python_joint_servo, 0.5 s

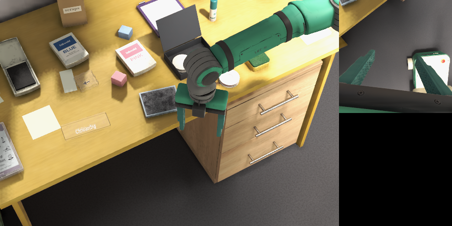R joints 3 91 -99 119 -95 84 -50, 376 368 165, 4 -3 -100, -24 -97 2, 92. Camera -488 456 1462, 58 0 -82, -1 -100 -1
arm.servo_j([0.056, 1.583, -1.736, 2.079, -1.667, 1.462, -0.871])
arm.gripper.move(0.092)

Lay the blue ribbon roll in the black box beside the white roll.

arm.servo_j([0.114, 1.551, -1.793, 1.875, -1.741, 1.441, -0.875])
